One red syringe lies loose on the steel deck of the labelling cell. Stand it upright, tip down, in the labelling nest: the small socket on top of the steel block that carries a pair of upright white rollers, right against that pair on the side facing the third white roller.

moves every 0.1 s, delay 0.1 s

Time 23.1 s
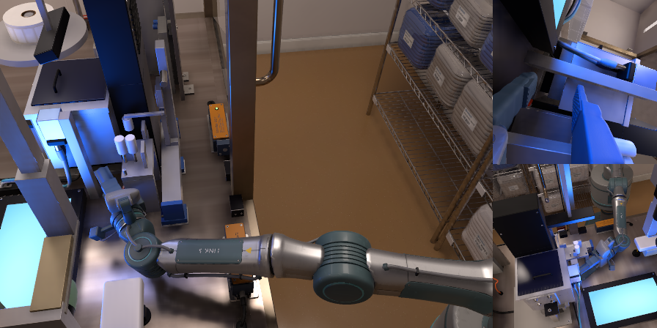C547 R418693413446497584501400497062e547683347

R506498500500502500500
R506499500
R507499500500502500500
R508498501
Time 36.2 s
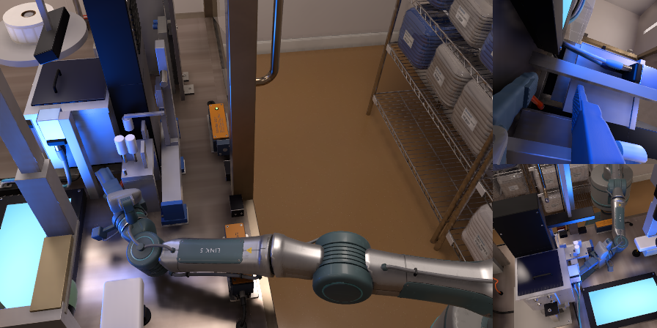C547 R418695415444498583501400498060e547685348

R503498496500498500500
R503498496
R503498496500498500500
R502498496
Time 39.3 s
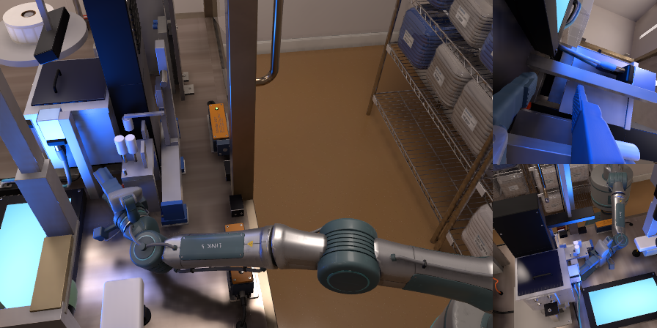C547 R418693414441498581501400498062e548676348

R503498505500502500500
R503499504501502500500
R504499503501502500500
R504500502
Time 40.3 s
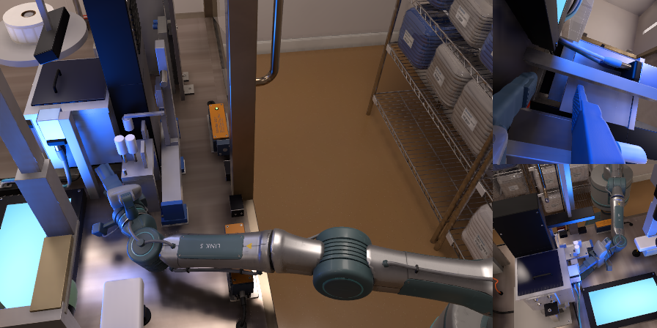C547 R418693416444497583501400497062e548683349

hold
hold
R503498499
R502498499
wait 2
R503498499500500501500
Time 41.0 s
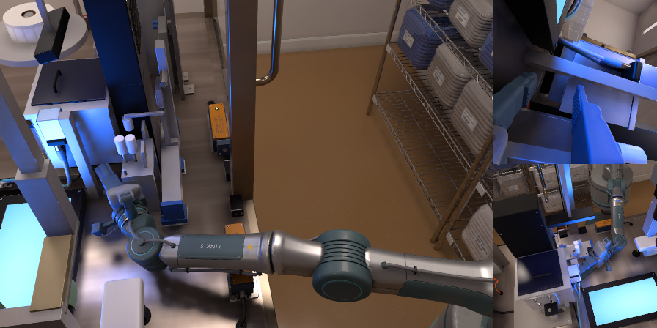C547 R417694416444497583500400497062e548685349

R504499499
R504501499
R504499498
hold
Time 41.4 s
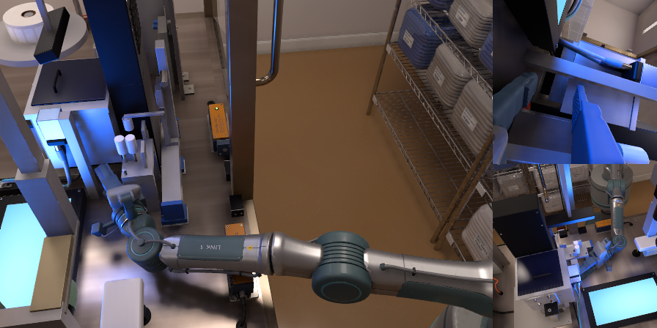C547 R417694416444497583501400497061e547687349

R504500499
R504500499
R504501499
hold
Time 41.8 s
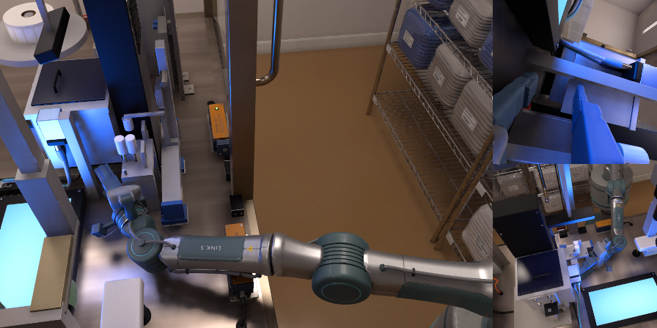C547 R417694416444497583501400497060e547687349

hold
hold
hold
R504500498
R503500498
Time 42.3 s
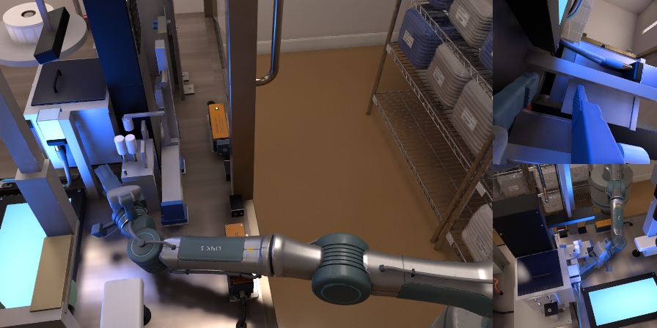C547 R417694416444497583501400497059e547688349

R503500497500499500500
R503500496
R503499496499499500500
hold
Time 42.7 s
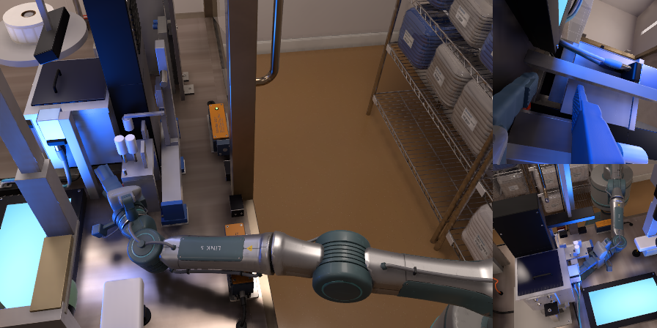C547 R417694416443497582501400497060e547685349

R503500497499499500500
R503500497
hold
hold
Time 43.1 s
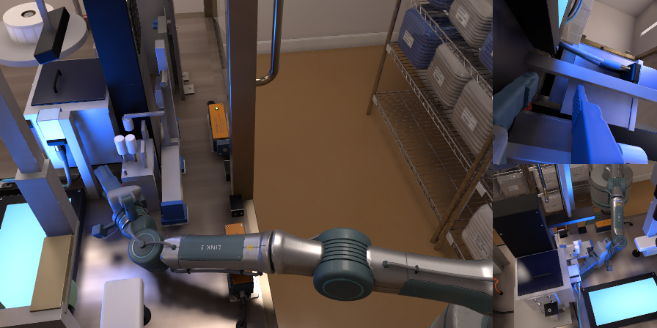C547 R417694415442497582501400497059e548684349

hold
hold
R503499497
hold
R503500496500499500500
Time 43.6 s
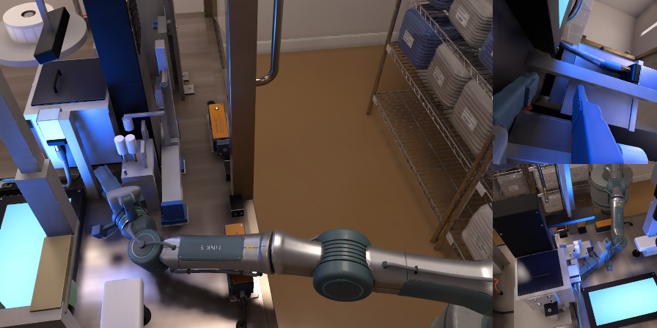C547 R417694415442497582501400497060e548684348

R503500496
R503499495499498500500
R503500495
R503499495499498500500
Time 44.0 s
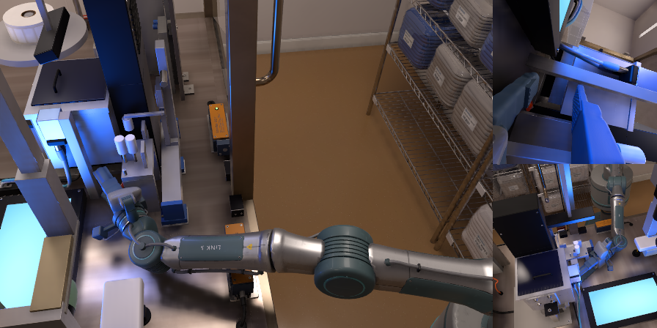C547 R417694414441497580501400497060e548679348

R502500495
R502500495499498500500
R502500495
R503499495499498500500
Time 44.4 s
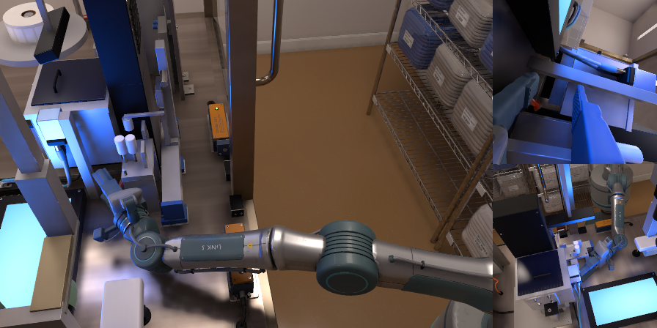C547 R417694413439497579502400497060e548676348

R502500494
R502499494500498499500
hold
R502497497500499500500
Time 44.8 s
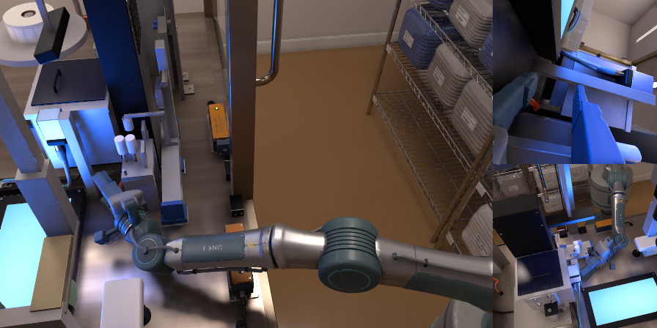C547 R416694411437497578501400497062e549673348

hold
hold
hold
hold
R503497499
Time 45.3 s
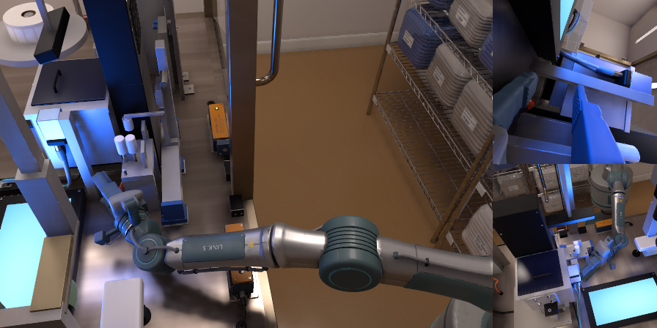C547 R416694411437497578501400497062e549673348

R503495500
R503494501500501500500
R503494503500502500500
R504496503500503500500
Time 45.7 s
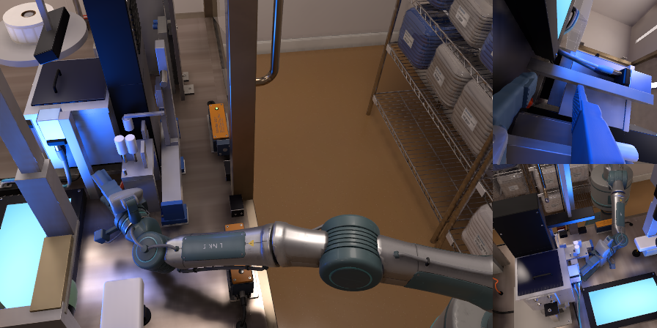C547 R417693412438497578501400497062e549673348

R504497504500503500500
R504497504500503500500
R505497505500503501500
R505498504500503501500
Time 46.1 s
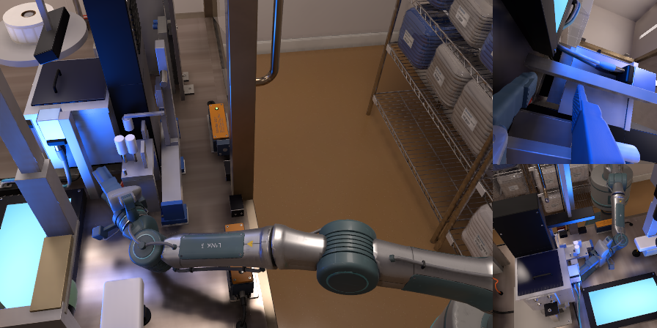C547 R417693414441498581501400498062e548677348

R505499504500503500500
R504498504500503500500
R505498503
R504500501
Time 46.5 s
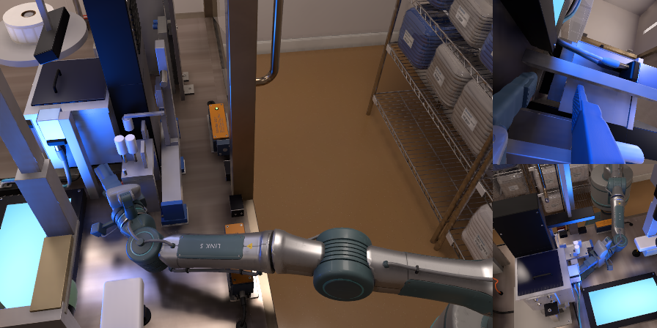C547 R417693416444498583501400498062e548684348

hold
hold
R504498499
R504499499
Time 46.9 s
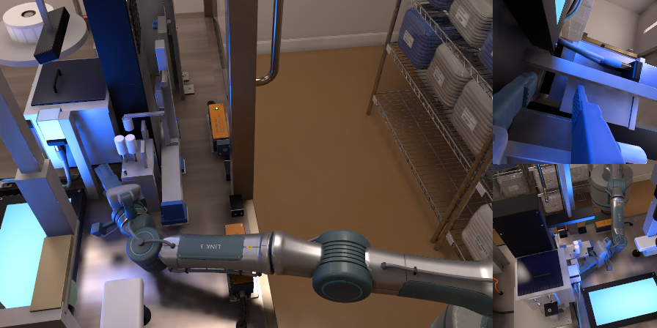C547 R417693416444498583501400498062e548685348

R504499499
R504500498
hold
hold
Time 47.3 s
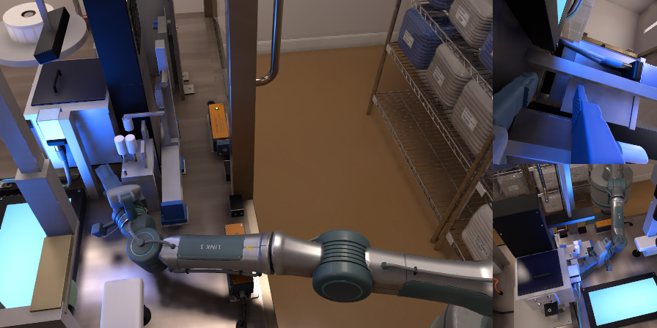C547 R418694416444498583501400498061e548684348

hold
hold
hold
hold
R503499498
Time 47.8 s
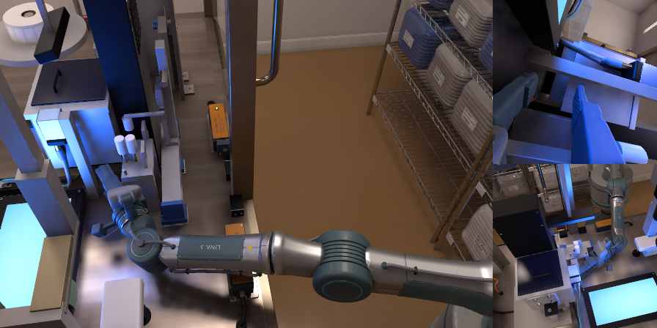C547 R418694416444498583501400498061e547684348

R503499497
R503498496
R503498496500499500500
hold
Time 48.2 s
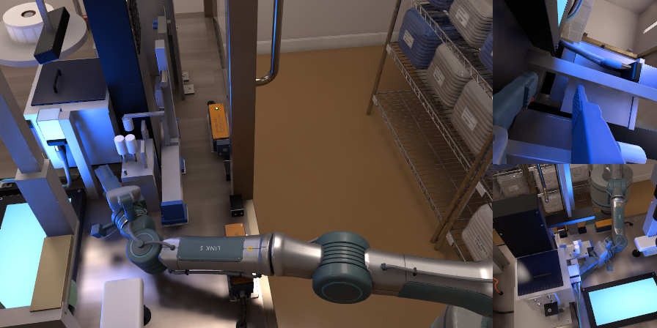C547 R417694415444498583501400498061e547684348

R503498497
hold
hold
hold
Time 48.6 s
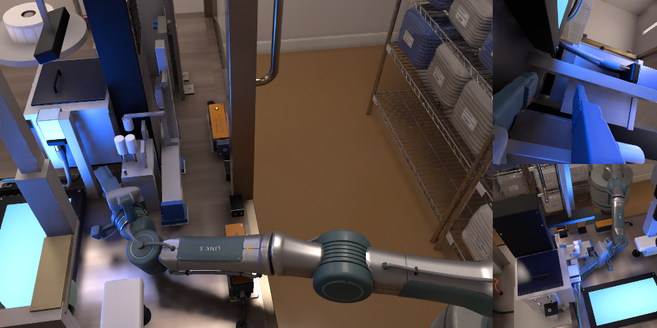C547 R417694415444498583501400498061e547684348

R504498498500499500500
R503498496500498500500
R503498494500497500500
R502498492500496500500
R502498490500495500500
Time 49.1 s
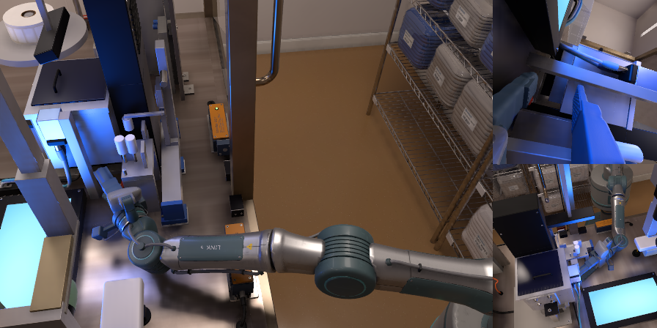C547 R417694413441497581501400497061e548676348

R501498488499494500500
R501497487500493500500
R501498486500492500500
R502498487499491500500
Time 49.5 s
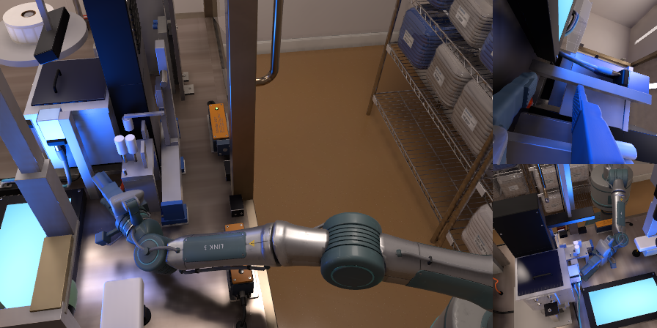C547 R417694409434497575501400497062e550666347

R503498487499491499500
R504498487499491499500
R504499486499492499500
R504498486499492498500
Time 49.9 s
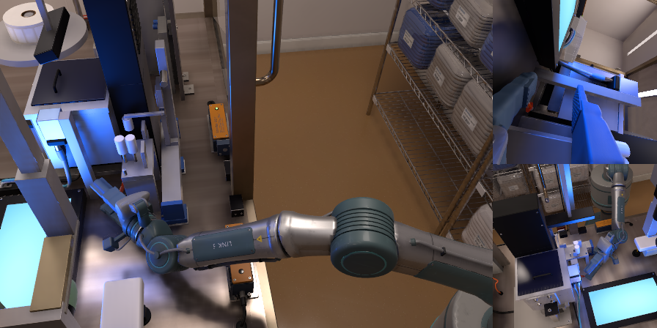C547 R417694403425498566501400498062e553657348

R505499485499493498500
R507498486498494498500
R508499485498494498500
R508498487498495497500
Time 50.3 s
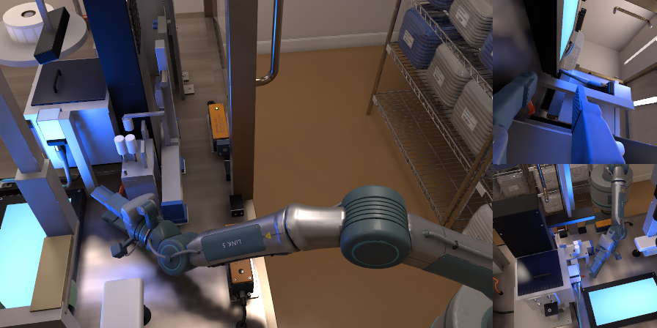C547 R419694398419502559498400500062e556649347

R508499488499495497500
R507498490499496498500
R506499492499497499500
R504498495499498499500
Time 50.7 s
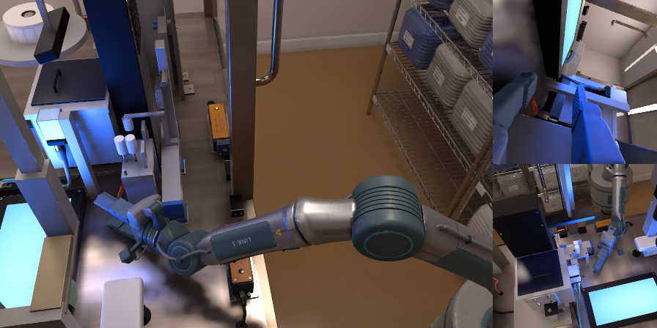C547 R422694393416505554495400502062e559643347

R503499497500498499500
hold
R502498499
hold
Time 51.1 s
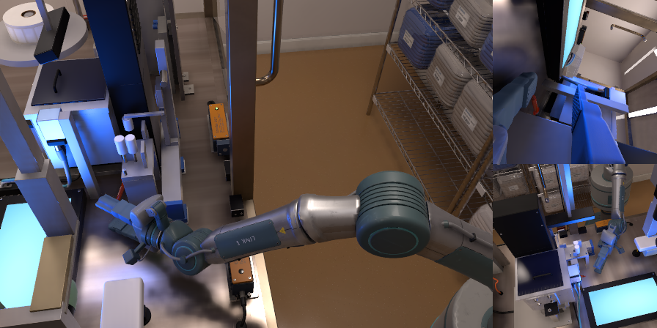C547 R423694393415506552494400502062e559642347

hold
hold
hold
R501499499
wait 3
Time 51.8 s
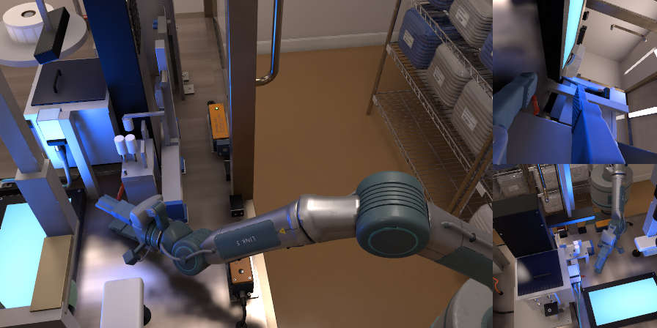C547 R422694392415506552494400502062e559642347

R500497501500500501500
R500497502
R499497504500501501500
R498496506500502501500
R497496509500504501500
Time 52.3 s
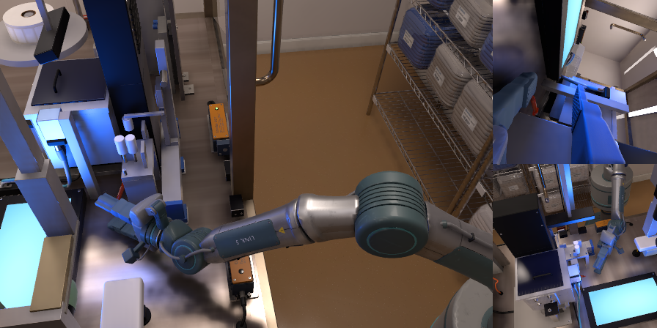C547 R422694394415505553495400502062e559644347

R497496511501505501500
R497496512501506501500
R497497514501507501500
R497496514501509501500
